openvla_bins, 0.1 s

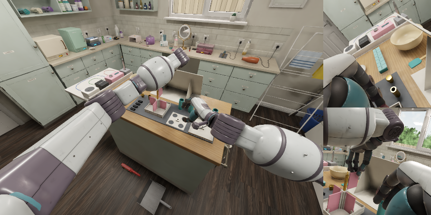R 125 27 624, -37 31 88, 7 -93 36, 50, tips 22 23 153, 30 94 155, 6 94 154. L -4 -156 839, -2 71 70, 90 31 -29, 0, tips 22 -47 153, 30 -67 155, 6 -68 154. Base. Head 0 43. Camera 649, 0 -73 -68

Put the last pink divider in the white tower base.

128 128 128 128 128 128 109 128 128 128 128 128 128 128 128 128 128 132 132 127 127 127 0 128 128 128 128 128 128 128 128 128 128 128 128 128 128
